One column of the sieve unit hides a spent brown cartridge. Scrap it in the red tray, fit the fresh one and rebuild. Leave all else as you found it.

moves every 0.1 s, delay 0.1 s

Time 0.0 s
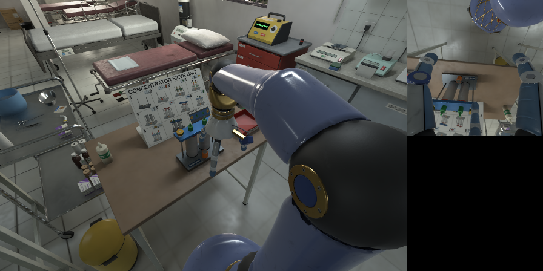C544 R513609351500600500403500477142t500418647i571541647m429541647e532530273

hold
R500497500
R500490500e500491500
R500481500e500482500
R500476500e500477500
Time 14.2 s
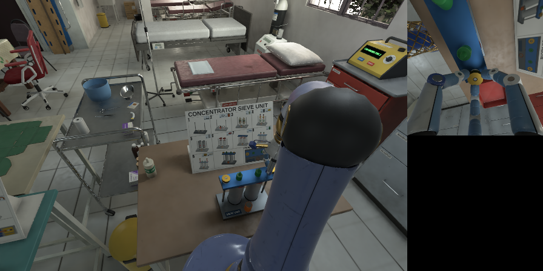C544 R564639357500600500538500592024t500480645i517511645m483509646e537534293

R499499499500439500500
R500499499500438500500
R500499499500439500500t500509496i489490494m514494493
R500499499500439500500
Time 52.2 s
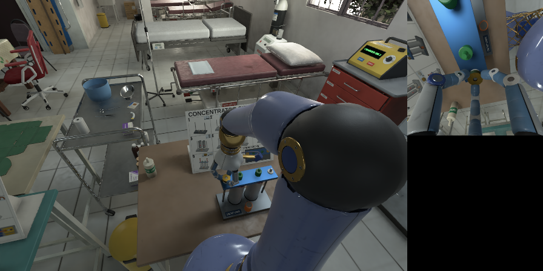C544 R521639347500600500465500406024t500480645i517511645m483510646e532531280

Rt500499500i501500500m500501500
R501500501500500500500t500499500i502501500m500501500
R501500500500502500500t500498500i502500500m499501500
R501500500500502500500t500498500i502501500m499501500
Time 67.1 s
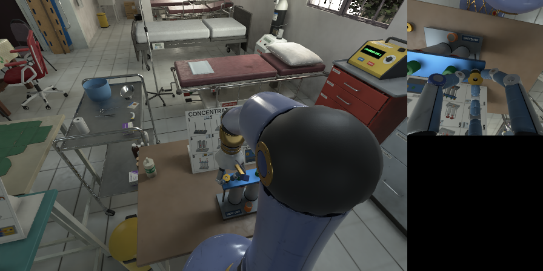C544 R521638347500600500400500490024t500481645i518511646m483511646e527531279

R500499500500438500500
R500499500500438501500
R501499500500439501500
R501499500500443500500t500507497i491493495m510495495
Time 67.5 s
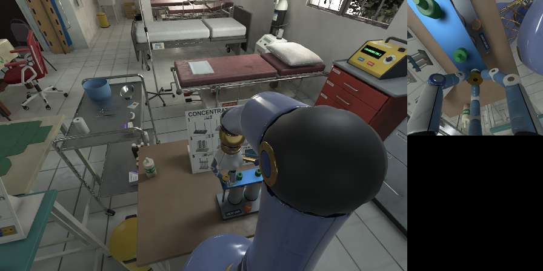C544 R521638347500600500446500416024t500481645i517511645m483510646e527531279

R501499500500465500500t500502499i497497498m504498498
Rt500499500i501500500m500501500
R501500500500500500500t500499500i502501500m500501500
R500500500500502500500t500499500i502501500m499501500
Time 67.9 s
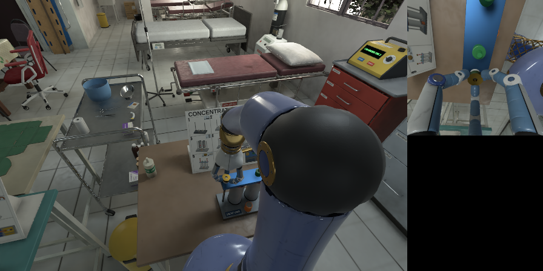C544 R521638347500600500485500401027t500479646i518512646m481511646e527531279

Rt500498500i502501500
Rt500497499m499501499
Rt500498500
Rm499501500
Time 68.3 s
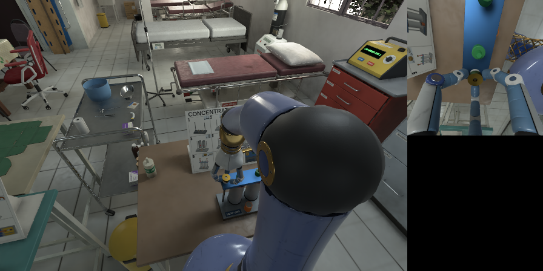C544 R521638347500600500483500401031t500477645i520513646m480512646e526531279

R500499500500505500500t500499501i502500501m498501501
R500496500500525500500t500498501
R500492500500547499500i502500501
R501488500500559499500
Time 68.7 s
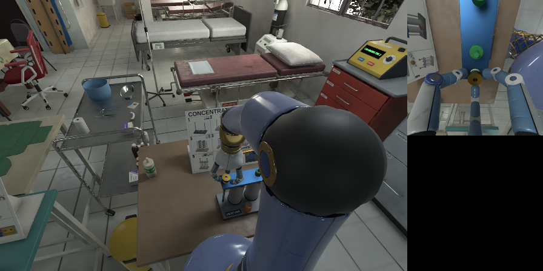C544 R521637347500600500460500408034t500475646i521513646m478513646e528531279

R500487500500561499500t500499500i501501500m499500500
R500492500500561500500
R500498500500561500500e502500498
R500500500500562500500i501500500
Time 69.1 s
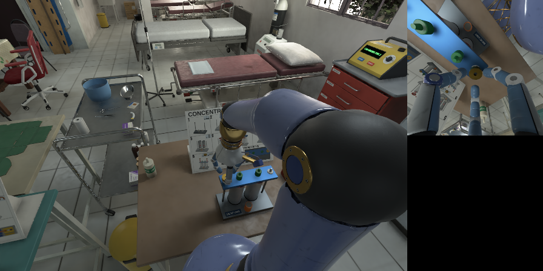C544 R521633347500600500404500473036t500474647i522513647m477513647e532531277

R500500500500561499500
R500499499500560499500
R500500500500561500500
R501500500500561500500
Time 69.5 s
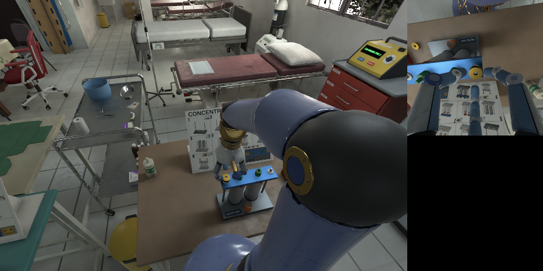C544 R521633347500600500419500559037t500474647i523513647m477513647e533531277

R500500500500561500500
R500499500500561500500
R500500500500562500500
R500500500500561499500e498499500
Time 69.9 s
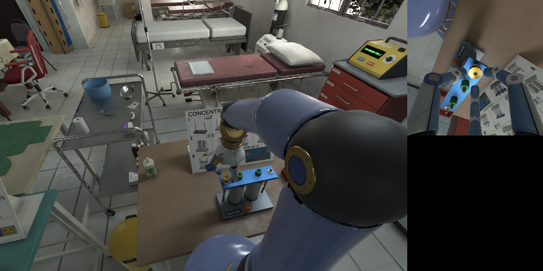C544 R521633347500600500496500600037t500474647i523513647m477513647e532531277

R500501500500561499500
R500505500501561500500
R500510500501561500500
R500512500500561500500e489501505
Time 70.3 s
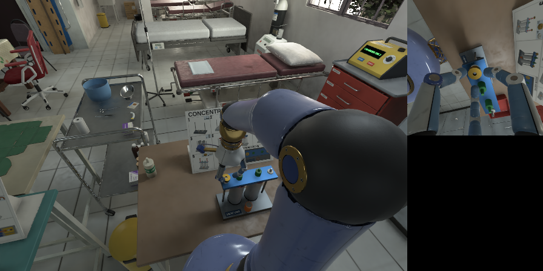C544 R521635347500600500576500565037t500474647i523513647m477513647e529531278

R500510500500556500500t500503500i498499500m502499500
R501505500500535500500t500505500i496498500m504498500
Rt500505500i496498500m504498500
R500500500500500500500t500505500i496497500m504498500
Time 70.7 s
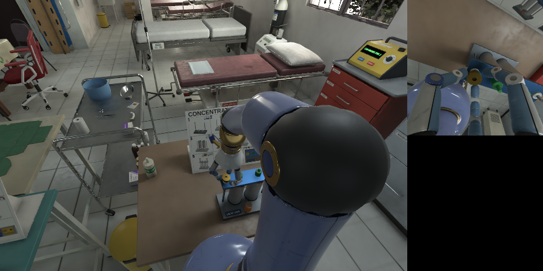C544 R521638347500600500600500507031t500477647i521512647m479512647e527531279

R500500500500493500500t500502499i498499499m502499499
R501500500500473500500t500506497i493496496m507496496
R501500500500452500500t500510495i488493494m512493494
R500500500500441500500t500512495i488492494m513493494
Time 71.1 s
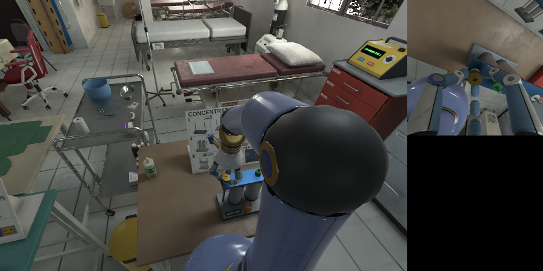C544 R521638347500600500594500533025t500479646i517511645m482510645e527531279

R500499500500439500500
R501499500500439501500
R501499500500439501500
R501499500500439500500
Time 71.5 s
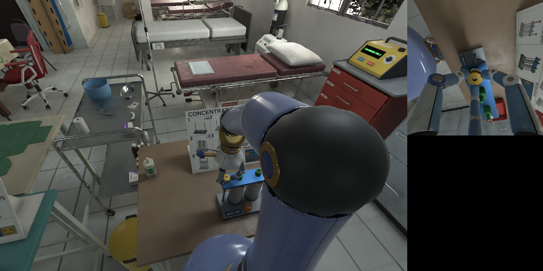C544 R521638347500600500534500594024t500479646i517510645m483509645e527531279

R501499500500439500500
R501499500499439500500
R501499500499439500500
R501499500500439500500
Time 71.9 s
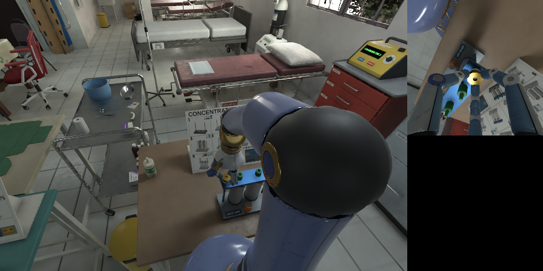C544 R521638347500600500447500585024t500480646i517511646m483510645e527531279

R501499500500439501500i488491493
R501499500500439500500
R501499500500439500500
R501499500500439500500
